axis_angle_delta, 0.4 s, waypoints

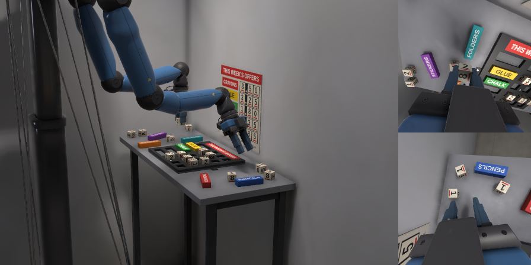R 565 -245 92, 21 -51 -83, -95 -31 -5, 39. L 510 239 112, 0 1 -100, 13 -99 -1, 29. Base. Camera -440 -1949 663, 42 87 -25, 90 -43 1

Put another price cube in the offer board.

right position: 2.6 -7.3 -1.4; rotation: -0.81 -0.13 0.57 12.3
left position: 1.4 -7.7 -0.1; rotation: -0.01 0.00 -1.00 34.3; gripper: 2.4
base: 0.0 0.0 0.0
